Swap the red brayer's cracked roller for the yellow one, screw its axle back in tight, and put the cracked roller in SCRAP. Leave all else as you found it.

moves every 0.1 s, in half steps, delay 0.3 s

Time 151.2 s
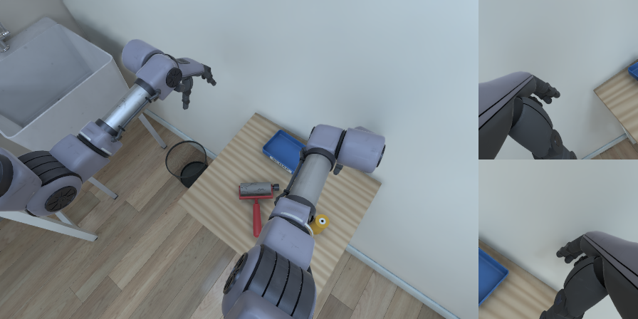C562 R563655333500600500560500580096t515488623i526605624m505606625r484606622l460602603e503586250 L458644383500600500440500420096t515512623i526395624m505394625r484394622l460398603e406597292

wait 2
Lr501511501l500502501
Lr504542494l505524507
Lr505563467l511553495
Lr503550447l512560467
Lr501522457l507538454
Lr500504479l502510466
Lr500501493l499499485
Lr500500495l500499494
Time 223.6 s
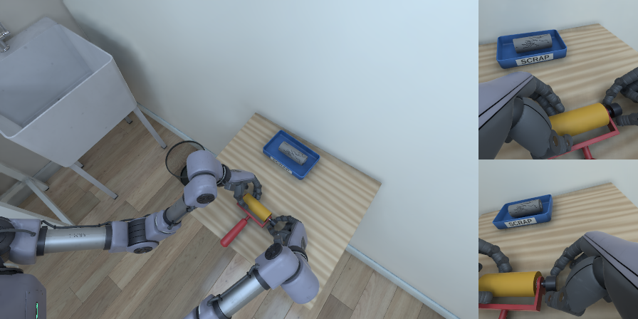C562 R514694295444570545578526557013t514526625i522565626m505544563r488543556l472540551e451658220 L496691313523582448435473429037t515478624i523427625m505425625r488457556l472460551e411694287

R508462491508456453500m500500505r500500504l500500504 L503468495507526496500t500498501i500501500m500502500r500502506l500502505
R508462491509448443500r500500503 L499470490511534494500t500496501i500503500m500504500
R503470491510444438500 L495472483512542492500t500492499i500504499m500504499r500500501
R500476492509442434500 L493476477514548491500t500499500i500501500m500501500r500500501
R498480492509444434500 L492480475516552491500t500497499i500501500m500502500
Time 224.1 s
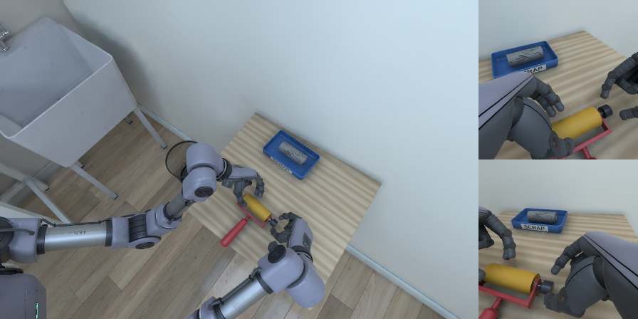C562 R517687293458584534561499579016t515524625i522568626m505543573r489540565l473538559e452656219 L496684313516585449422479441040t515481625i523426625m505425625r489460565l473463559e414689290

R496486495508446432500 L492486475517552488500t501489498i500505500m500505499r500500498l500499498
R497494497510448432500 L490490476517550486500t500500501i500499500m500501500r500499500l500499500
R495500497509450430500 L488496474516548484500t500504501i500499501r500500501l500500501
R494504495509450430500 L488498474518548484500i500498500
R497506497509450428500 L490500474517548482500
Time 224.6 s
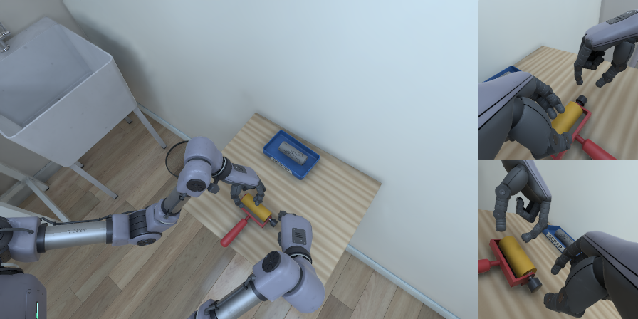C562 R518683291496596528511472595016t515524625i522568626m505543574r489540566l473538559e451661219 L494680307504590457403493476026t516471623i523430625m505430624r489460565l473462558e415687292

R499506496509450428500 L490502474517550482500
R497504497509452428500 L490508474517548482500
R497504499509454428500 L488512476517548480500
R497502503510456426500 L488516474516548478500
R497500505509460424500 L488518476516544478500
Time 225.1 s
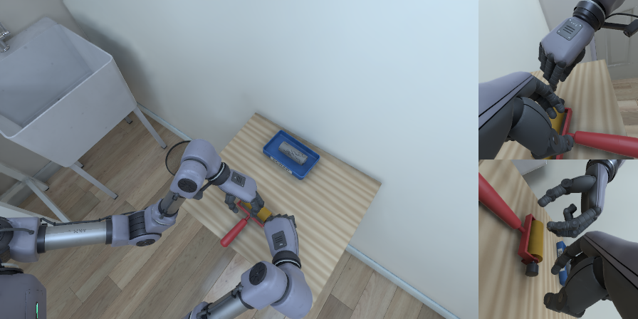C562 R519683290539581544451478584016t515524625i522568626m505543574r489540566l473538559e446673219 L491680301503596472403509521035t515478624i523428625m505428625r489460567l473463560e414689292

R497498505510462426500 L489518478515538481500
R499498504510464432500 L490516482512532484500
R501496504507472448500 L494512487509524489500
R503498503504482465500 L498508494506514492500
R503498503503490482500 L499502498
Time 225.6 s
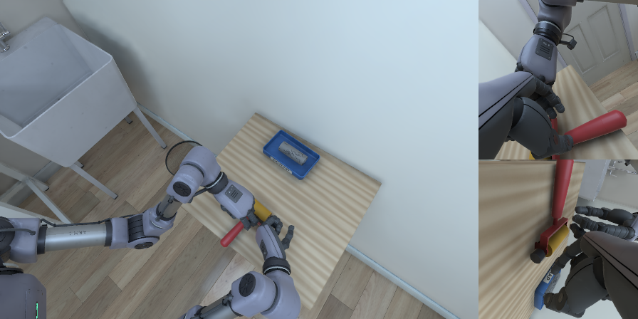C562 R519681292560536571420523556016t515524625i522568626m505543574r489540566l473538559e441683218 L488684295513598484423520561035t515478624i523428625m505428625r489460567l473463560e411694290

L498500501500502500500
hold
L500500500
L500502500
R498502501 L500516500
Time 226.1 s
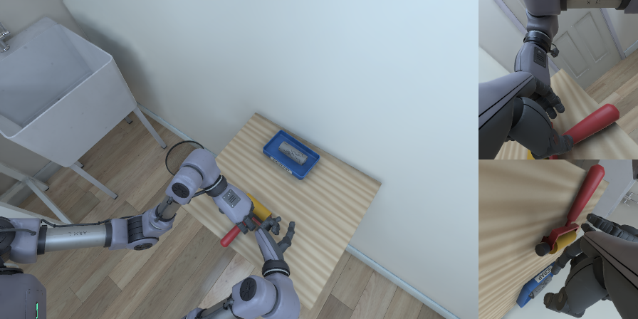C562 R519680293559525577420534550016t515524625i522568626m505543574r489540566l473538559e441684217 L487685294516598486428521566035t515478624i523428625m505428625r489460567l473463560e410694290

R496506501 L498532501500502500500
R494510502 L498538501
R492512502 L498534501t500497500m500501500
R492512502500502500500 L501522502t500494500i500504500m500505500
R493512504 L500514500t500491500i499507500m500508500
R493510504 L500506500t500489500i499510500m500510500
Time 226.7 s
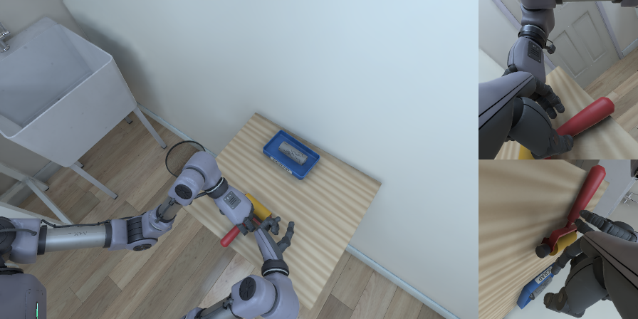C562 R518682294559525577420534550016t515524625i522568626m505543574r489540566l473538559e440685217 L487692294515598486429521567035t515478624i523428625m505428625r489460567l473463560e408698289

R493510504 Lt500493500i499511500m500510500
R492508502 Lt500499499i500502500m500500499
R494510502 Lt502483494i500505497m500506496r500500498l500500499
R496516499 L498508501t504467486i499512495m500513493r500500497l500500497
R502522499 L497512499t505459479i499519492m500519491r500500497
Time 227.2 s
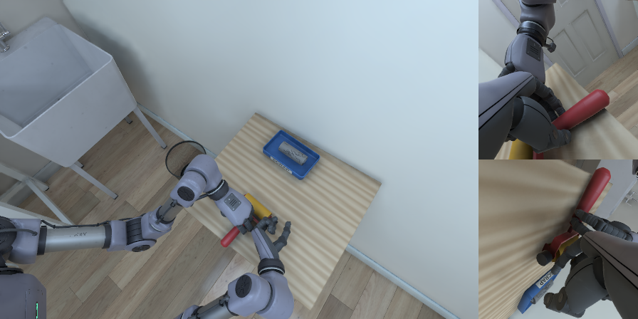C562 R517684294560525576421534550016t515524625i522568626m505543574r489540566l473538559e438687218 L487694295515598486429521567019t515471625i522436626m505437626r489460567l473463560e407698289

R522516510i500501500 L497516499r500500497l500500497
R545516522 L497522497i498521492m500520490r500500497l500500498
R552516532i500503501 Lt506463481r500500497l500500498
R547520537 Lt505462480i498521492r500500497l500500498
R535524537
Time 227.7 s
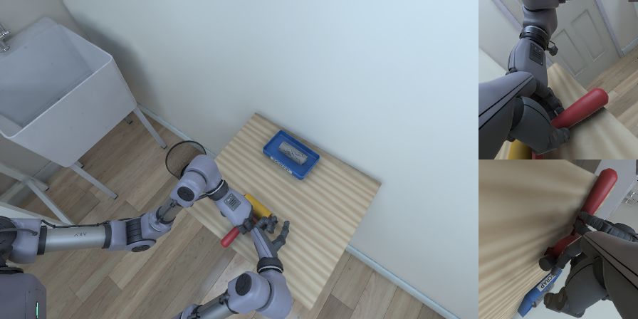C562 R517687296559524577421534551015t515524625i522567625m505543574r489540566l473538559e438687218 L487695295516598486429522567016t515467623i522435625m505436625r489460563l473463557e406699289

R527528540 Lm500520491r500499497l500499498
R515518527
R504502511
R491490490i500501500 Lr500499499l500499498
R485484471i500500499
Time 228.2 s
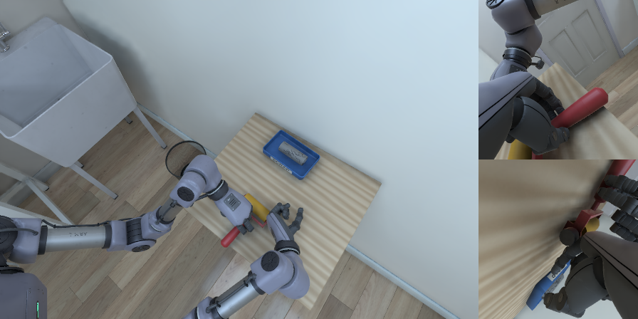C562 R529689307559526576420533550016t515524625i522568626m505543574r489540566l473538559e450662220 L487695295516598486429522567016t515467623i522435625m505436624r488459558l473462553e406700288

R480484456
R470486451 Lr500499499l500499499
R446494450
R435504453
R455514470
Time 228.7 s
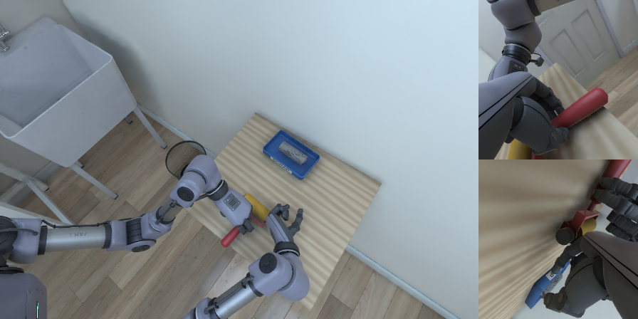C562 R526687303559525576421534550016t515524625i522569625m505543574r489540566l473538559e446673219 L487695295517598486429522567016t515467623i522435625m505436625r488458557l472461551e406699289

R491518492
R524516511i500502501 L497522497
R545516524
R550518532i500503501
R543522537
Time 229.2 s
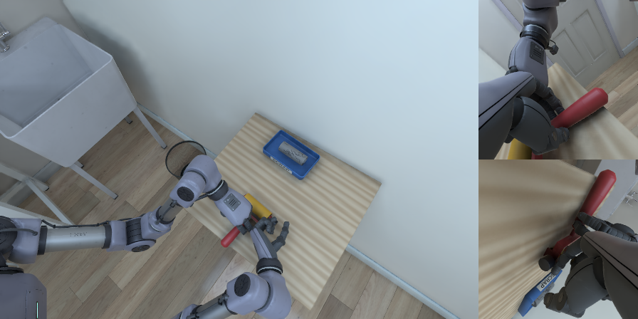C562 R516686295560524577421534551015t515524625i522566625m505543574r489540566l473538559e436688218 L487695295516598486429522567016t515467623i522435625m505436625r488457556l472460550e406699288

R534526540i500499500
R527528538
R514516525
R500500508
R489490487
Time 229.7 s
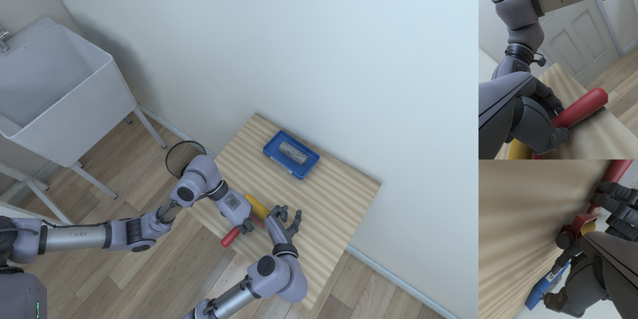C562 R527688305559525577420533551016t515524625i522569626m505543574r489540566l473538559e447671219 L487695295517598486429522567016t515467623i522435625m505436625r488457556l472460550e406700288

R482484468
R477482455
R466484452
R444494448
R438506457
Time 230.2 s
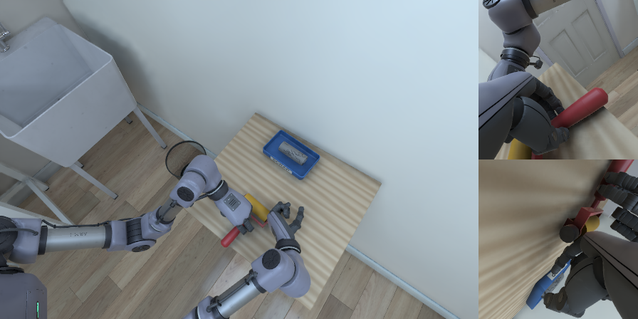C562 R527687304559525576421534550016t515524625i522569626m505543574r489540566l473538559e446674219 L487695295517598486429522567016t514467623i522435625m505436625r488457556l472460550e406700289

R461516475
R497518497i500501500
R530516514i500503500
R548518527i501505501
R551522534
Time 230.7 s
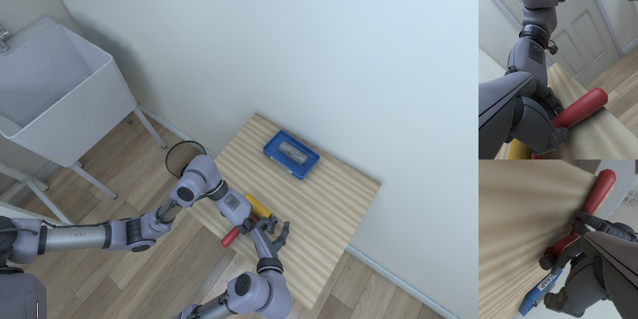C562 R516686295560525576421534551015t515524625i522566625m505543574r489540566l473538559e436688218 L487695295517598486429522567016t514467623i522435625m505436625r488457556l472460550e406699289

R541526537
R532532540
R522532535
R508526518i500502500
hold
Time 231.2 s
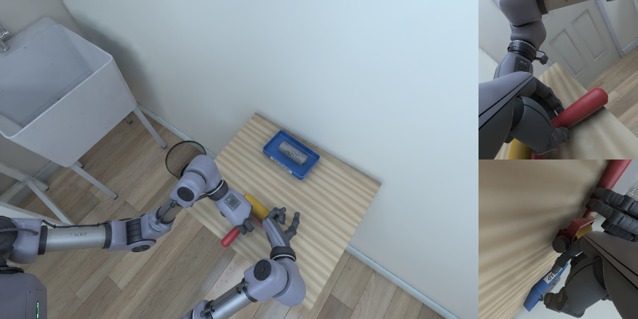C562 R525688303559525577420533551016t515524625i522569626m505543574r489540566l473538559e445675219 L487695295517598486429522567016t515467623i522435625m505436625r488457556l472460550e406700288

hold
R493516498
R495506497
R494494495503500495500
R488486481
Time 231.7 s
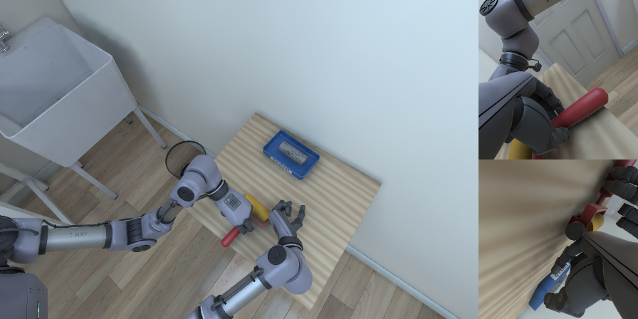C562 R529690308559527576420533550016t515524625i522569626m505543574r489540566l473538559e451660220 L487695295516598486429522567016t515467623i522435625m505436625r488457556l472460550e406700288

R480480462
R472482452i500499500
R455488449
R439498452
R449510466i500499500
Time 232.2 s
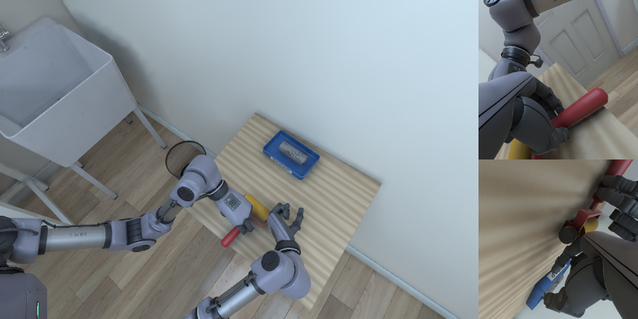C562 R526687303559526576420534550017t515524625i523570626m505543574r489540566l473538559e445675218 L487695295517598486429522567016t514467623i522435625m505436625r488457556l472460550e406700289

R479518486
R513516507
R538514520i501505501
R548520527i501507501
R545526530
